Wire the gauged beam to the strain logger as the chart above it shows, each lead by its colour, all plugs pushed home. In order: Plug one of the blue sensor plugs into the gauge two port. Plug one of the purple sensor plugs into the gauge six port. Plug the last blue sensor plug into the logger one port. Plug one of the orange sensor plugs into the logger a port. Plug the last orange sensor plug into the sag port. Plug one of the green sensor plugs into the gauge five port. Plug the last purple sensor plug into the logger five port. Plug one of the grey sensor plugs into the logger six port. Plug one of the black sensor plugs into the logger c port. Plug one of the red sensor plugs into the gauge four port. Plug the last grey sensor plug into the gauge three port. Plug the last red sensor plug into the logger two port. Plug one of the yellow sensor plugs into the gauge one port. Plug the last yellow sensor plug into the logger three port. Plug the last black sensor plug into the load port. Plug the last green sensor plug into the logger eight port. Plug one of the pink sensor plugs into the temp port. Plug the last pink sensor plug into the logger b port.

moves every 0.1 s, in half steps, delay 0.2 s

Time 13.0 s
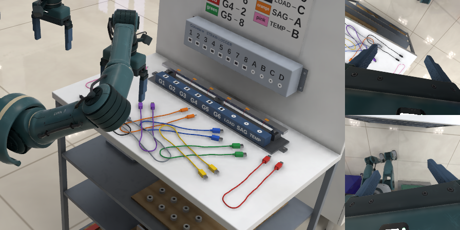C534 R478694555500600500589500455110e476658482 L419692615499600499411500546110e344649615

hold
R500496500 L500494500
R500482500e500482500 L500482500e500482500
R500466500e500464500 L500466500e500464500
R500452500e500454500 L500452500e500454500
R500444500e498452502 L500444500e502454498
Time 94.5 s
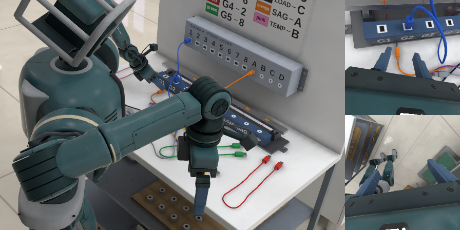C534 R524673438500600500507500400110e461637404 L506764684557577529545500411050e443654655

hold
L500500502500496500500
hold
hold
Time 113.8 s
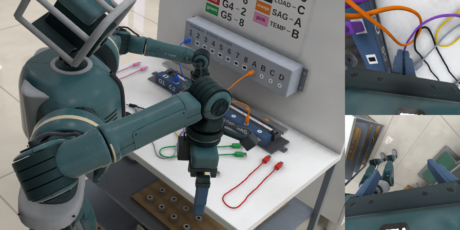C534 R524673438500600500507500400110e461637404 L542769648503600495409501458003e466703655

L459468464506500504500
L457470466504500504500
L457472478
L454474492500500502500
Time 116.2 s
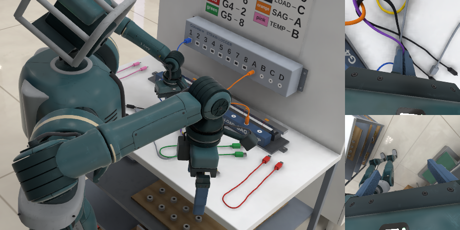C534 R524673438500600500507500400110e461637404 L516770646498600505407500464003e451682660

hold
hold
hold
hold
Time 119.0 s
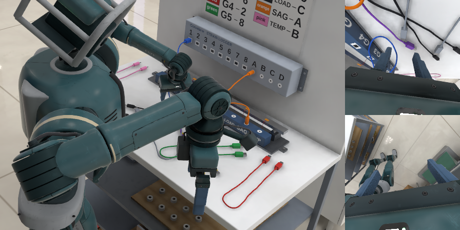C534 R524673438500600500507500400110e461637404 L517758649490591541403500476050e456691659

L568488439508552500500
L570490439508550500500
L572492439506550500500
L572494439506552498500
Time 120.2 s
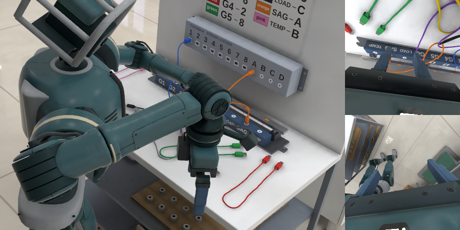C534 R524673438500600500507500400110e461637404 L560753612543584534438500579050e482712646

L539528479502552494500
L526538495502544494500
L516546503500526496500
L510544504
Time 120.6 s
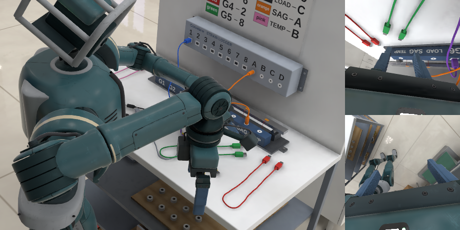C534 R524673438500600500507500400110e461637404 L571757604557581515474500597050e483712646

L506528502500502500500
hold
hold
hold
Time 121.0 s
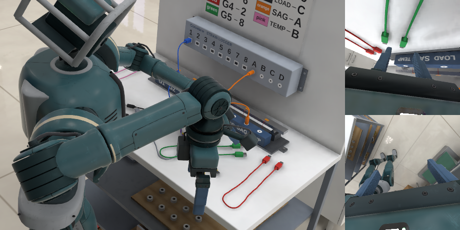C534 R524673438500600500507500400110e461637404 L574765605559580508486500599050e481713646

L506512502500502500476
L512524502
L510530500500502500500
L504526500
L500522500
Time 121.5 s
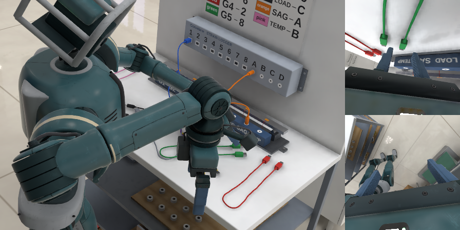C534 R524673438500600500507500400110e461637404 L575768605559580508487500599039e482714645

L500520500
L500514500
L500508500
hold
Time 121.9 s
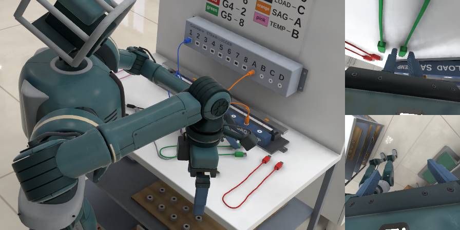C534 R524673438500600500507500400110e461637404 L576773605560580508487500599026e482716644

hold
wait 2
L500500500500500500474
hold
hold
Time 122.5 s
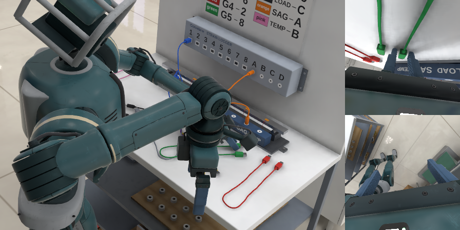C534 R524673438500600500507500400110e461637404 L576774605560580508487500599026e482717644

hold
L500498500
L500480500
L500458500
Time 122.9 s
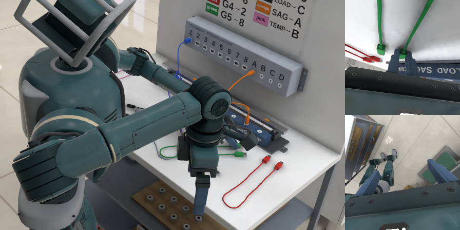C534 R524673438500600500507500400110e461637404 L576774605560580508487500599015e482717644

L500432500500498502500
L500420502498492504500
L500430504495476516500
L498450506491460528500
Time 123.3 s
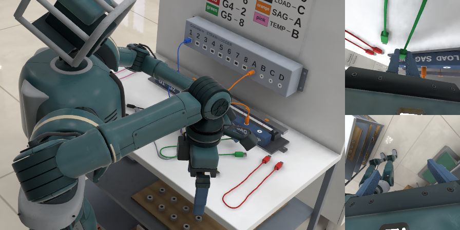C534 R524673438500600500507500400110e461637404 L576763605559580508486500599015e483714645

L492464512489450532500
L485472521487450532500
L477476527483450531500
L473480533479450529500
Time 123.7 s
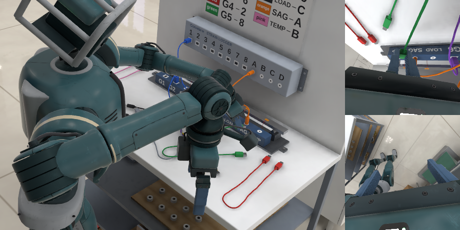C534 R525673438500600500507500400110e461637404 L575753607538591517458501591015e491710642

L469482537477450527500e508496496
L465486539475450527500
L464488541473452523500
L464488543473452521500
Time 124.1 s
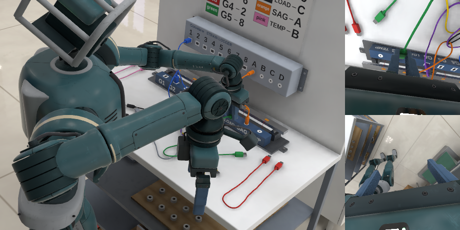C534 R524673438500600500507500400110e461637404 L569748614513598512428501570015e495708640

L462490543471452517500e473482527
L462490543469452515500e463482531
L462490545466452511500e457486532
L464492545466452509500
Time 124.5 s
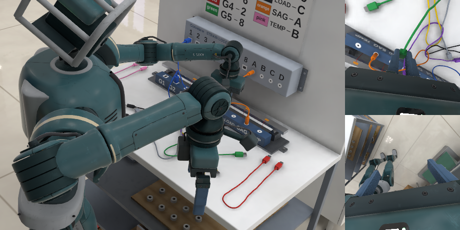C534 R524673438500600500507500400110e461637404 L561746623497600493408500540015e492706643

L464494545466452505500
L464494543466452501500
L466496543466452499500
L468498543466452497500
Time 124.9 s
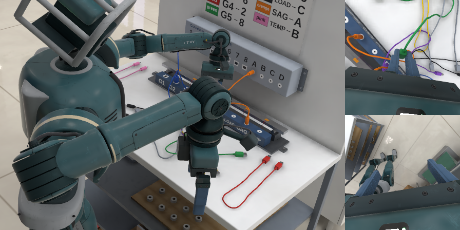C534 R524673438500600500507500400110e461637404 L553744633498594467400500505015e481704650

L471500539466452493500
L473500535466454489500
L479500531468456487500
L487500525469458485500
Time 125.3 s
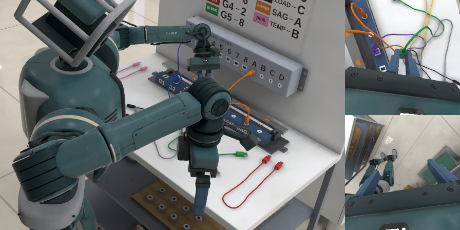C534 R524673438500600500507500400110e461637404 L547744642517583447405500469015e465700656

L495504516473460485500
L502508512477464485500
L513516516481470487500
L519524519486474489500
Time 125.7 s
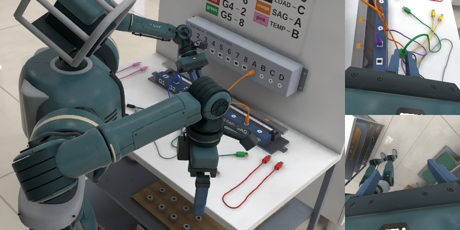C534 R524673438500600500507500400110e461637404 L544745647543569441419500441015e452686660

L519528519492484492500
L515526515
L508516508
L504506504500498500500
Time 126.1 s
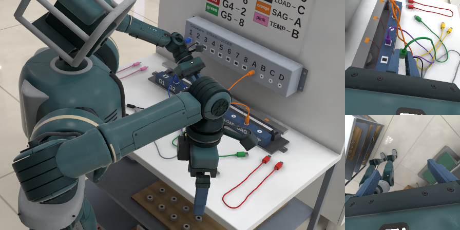C534 R524673438500600500507500400110e461637404 L547750651556560444429499429015e451684660

hold
hold
L508502510
L517504521
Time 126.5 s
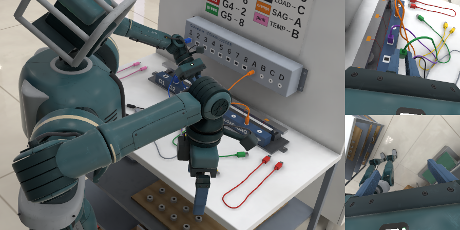C534 R524673438500600500507500400110e461637404 L548751652557560444430499429015e451688660

L521508529502500502500
L521514531
L519516525502498502500
L513518516
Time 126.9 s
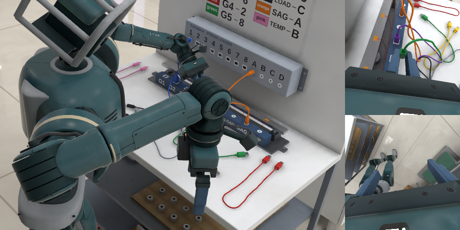C534 R524673438500600500507500400110e461637404 L551752656556561444430500429015e454695659

L506516508
L502514504
L500514502
L500512500
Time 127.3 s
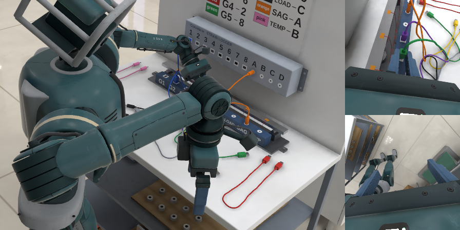C534 R524673438500600500507500400110e461637404 L554756659556562445430499429015e458702657

L500510500
L498512500
L498512502
hold
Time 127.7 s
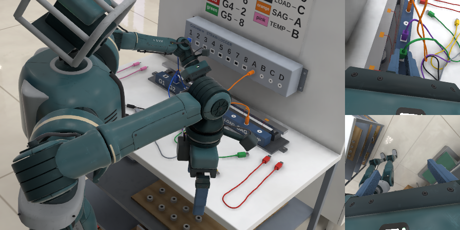C534 R524673438500600500507500400110e461637404 L554758659556561444430500429015e459703656

hold
L498512502
L498518502
L498520502
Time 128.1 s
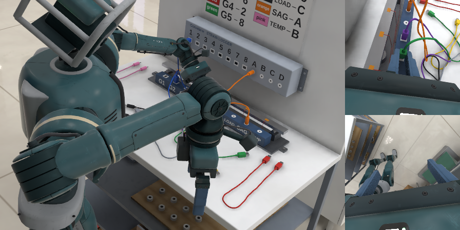C534 R524673438500600500507500400110e461637404 L554758659556561444430500429015e459704656

L498522502
L498526502
L498528502
L498526502
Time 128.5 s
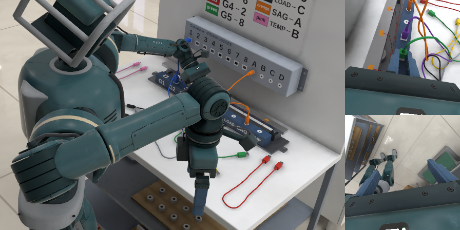C534 R524673438500600500507500400110e461637404 L554759659557560444430500429015e459705656

hold
hold
hold
L498510500502500504511
L498502500
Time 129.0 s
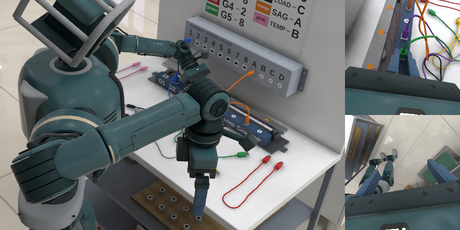C534 R524673438500600500507500400110e461637404 L554760659557560444430500429015e460706655

L500496498
hold
hold
hold
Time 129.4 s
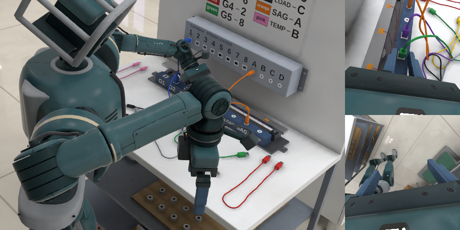C534 R524673438500600500507500400110e461637404 L554760659556561444430499429026e459705656

hold
hold
hold
L488488510
L475474521
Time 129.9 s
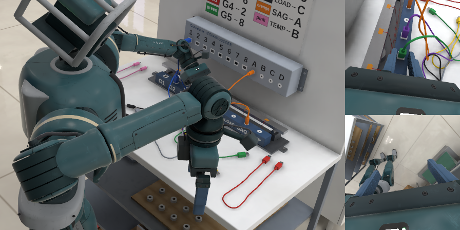C534 R524673438500600500507500400110e461637404 L554760659556562444430499429026e459704656

L458462514
L450460498
L457468486500496500500
L475482477500488500500
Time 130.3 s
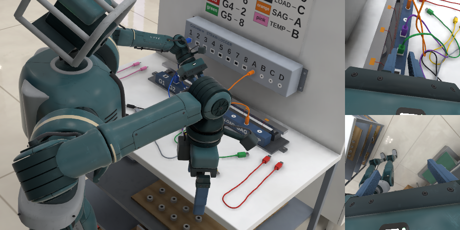C534 R524673438500600500507500400110e461637404 L549755661556562445430499428026e455698658

L485492475500474502500
L483496483500460504500
L480494491500450504500
L478494491500442504500
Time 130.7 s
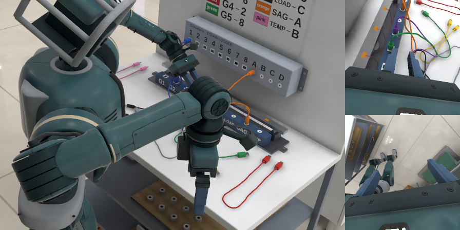C534 R524673438500600500507500400110e461637404 L542751658561563451438500422026e453672660

L480496493502442504500
L482498495502448504500
L482500497500456504500
L484502497498462504500
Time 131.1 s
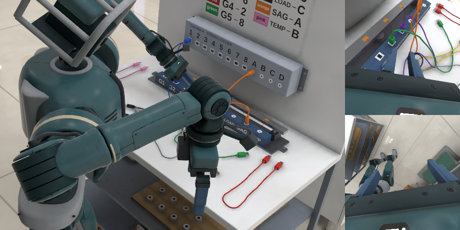C534 R524673438500600500507500400110e461637404 L538749656573565479473500404026e446659657

L488502496498464504500
L488500496498458504500
L486500497500452504500
L484500497498446504500
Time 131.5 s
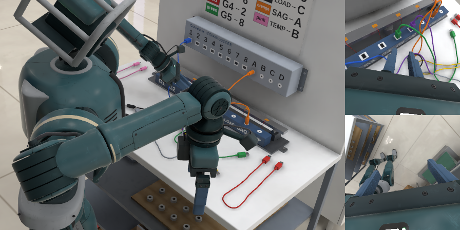C534 R524673438500600500507500400110e461637404 L534750655573568501502499400026e435665657

L482500499498440504500
L482502499498438504500
L482502499496438504500
L480504501494438504500
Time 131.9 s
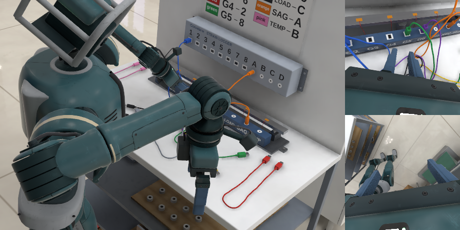C534 R524673438500600500507500400110e461637404 L531750654565571527540499408026e433672657

L480504501494438504500
L482506501494436504500
L482506503494436504500
L480506503494438504500
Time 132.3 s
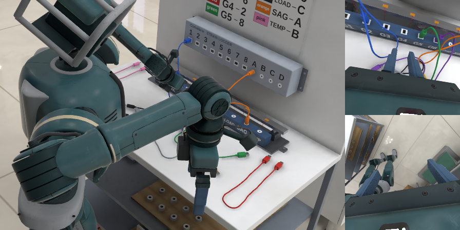C534 R524673438500600500507500400110e461637404 L527750653545574550576498435026e442678659

L480506503494438504500
L480508503494438502500
L482508501492438500500
L482510501492438500500
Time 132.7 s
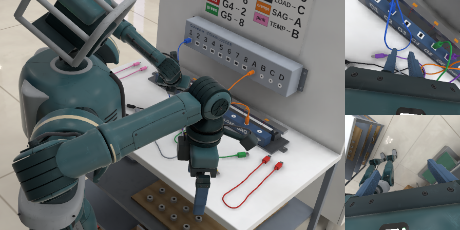C534 R524673438500600500507500400110e461637404 L523751653516577562597499475026e454684660

L482510503492438500500
L480510503494440498500
L480510503494440498500
L482512505494438498500e522504495
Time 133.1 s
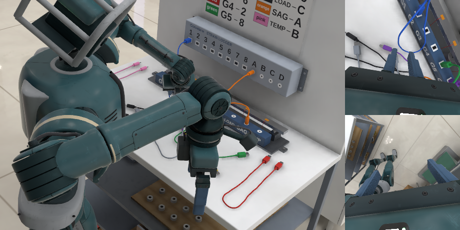C534 R524673438500600500507500400110e461637404 L519753654488580559598499521026e463688659

L484514505494438496524e514500497
L484514505494440496500
L484516505494440496500
L484516505494438494500
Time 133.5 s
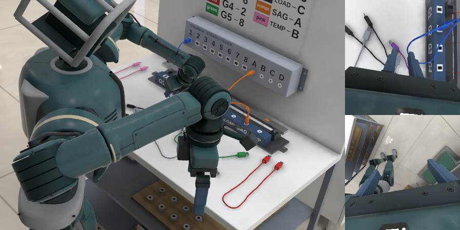C534 R524673438500600500507500400110e461637404 L515755654466582545579499562027e467690658

L486518505496438494500
L486520507498442494500
L490524506498448494500
L492528506498462496500
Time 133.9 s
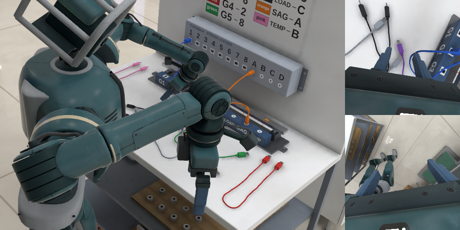C534 R524673438500600500507500400110e461637404 L512759655452585523544500590050e467690658

L494530506498476498500
L498520504500490498500
hold
L500500500500500500500
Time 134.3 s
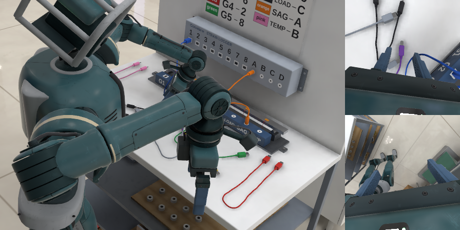C534 R524673438500600500507500400110e461637404 L510765656450586508516500599050e466692658

hold
hold
L500500500500500500473
L494498498500494508500
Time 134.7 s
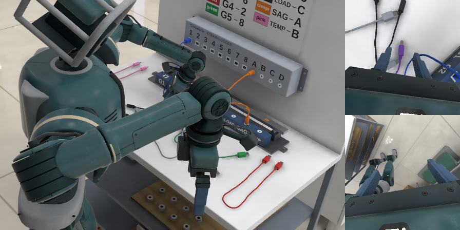C534 R524673438500600500507500400110e461637404 L510765657450586507514500599050e466692658

L490494496501488516500
L488492494501484522500
L490492494501484520500
L492496496501490514500
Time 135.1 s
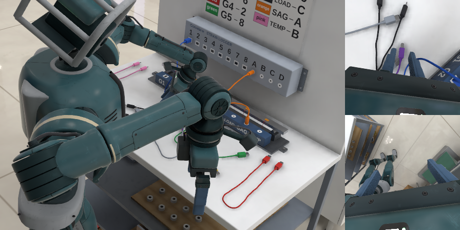C534 R524673438500600500507500400110e461637404 L509764656443582505508500600025e468693657

hold
hold
hold
L502512506501500520500
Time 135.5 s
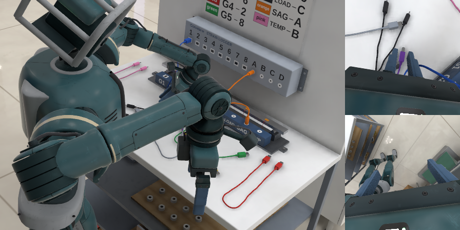C534 R524673438500600500507500400110e461637404 L507764656437577501502500600023e471694656

L504522508501498538500e573530467
L506520504501498530500
L504512502
L498512500
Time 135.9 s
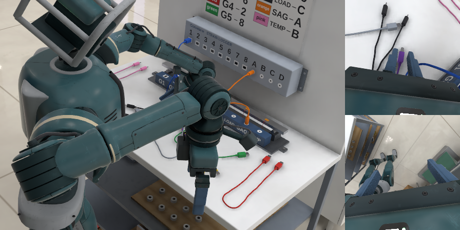C534 R524673438500600500507500400110e461637404 L508767657425566501501500600023e479698653

L498516500
L500520500
L502518500
L500514500
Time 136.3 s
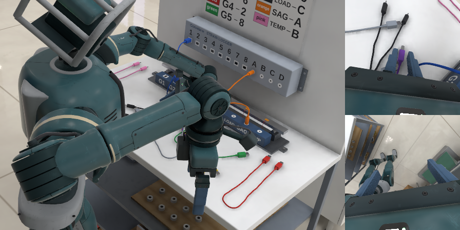C534 R524673438500600500507500400110e461637404 L508769657424564501501500600023e482700651

L500510500
hold
hold
L500500500
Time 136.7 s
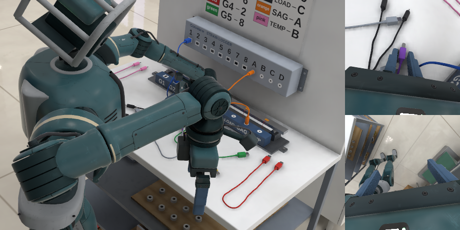C534 R524673438500600500507500400110e461637404 L508772657424565501501499600023e483701650

hold
hold
L500502500
L500506500
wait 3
L500502500
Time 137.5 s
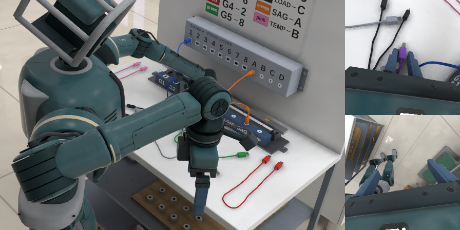C534 R524673438500600500507500400110e461637404 L508772657424564501501500600023e483702650

L502500502500500500477
hold
hold
L500500500
L500496500
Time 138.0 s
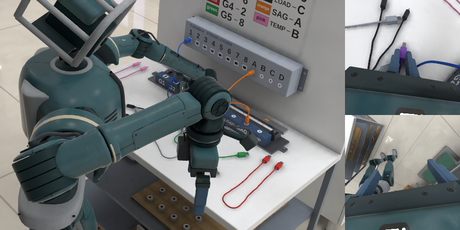C534 R524673438500600500507500400110e461637404 L508772657423564501501500600013e484702650

L500480500
L500458500
L506434500496506496500e489456516
L512420504490516494500e491434518
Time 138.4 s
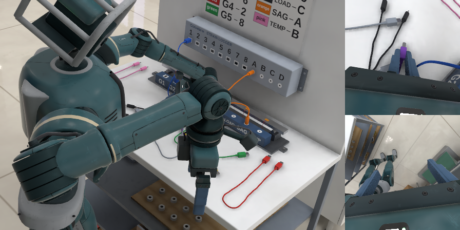C534 R524673438500600500507500400110e461637404 L508769657424564501501500600013e483701650

L518424505482530491500e497436514
L522436505474542491500e490454510
L526448505470550491500e494464506
L528458505468552495500e500472502
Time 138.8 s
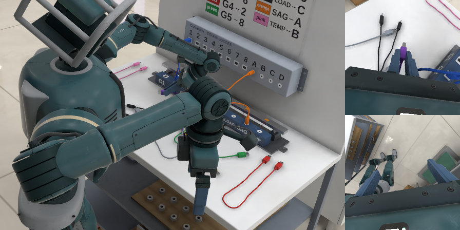C534 R524673438500600500507500400110e461637404 L512754658428569507517509598013e481690654

L530462507466552501500e514472495
L530468507466552507500e524472493
L528472507468552511500e529476485
L528476507471552515500e533476483
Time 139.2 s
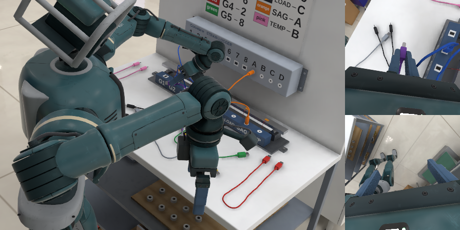C534 R524673438500600500507500400110e461637404 L518745659434573515552531580013e481683654

L528478507473552519500e539474479
L528480507475552523500e545474474
L528480509477552527500e545482472
L528480509481552529500e543482470
